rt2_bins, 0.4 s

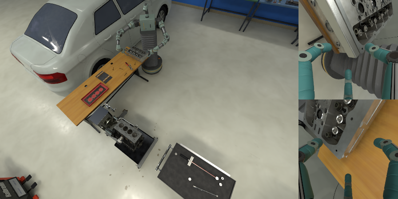R 384 -454 872, -49 36 -80, 60 -53 -60, 118, tips 0 -67 146, 58 33 147, -58 33 147. L 445 -7 862, -40 -61 -68, -37 -57 73, 80, tips 0 48 147, 42 -24 146, -42 -24 146. Base. Camera 2406 183 2515, -49 -8 -87, -2 100 -9

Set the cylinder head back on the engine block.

0 127 130 110 137 140 128 42 128 128 128 128 128 128 128 128 128 128 128 128 128 128 128 112 128 128 128 128 128 128 128 128 128 128 128 128
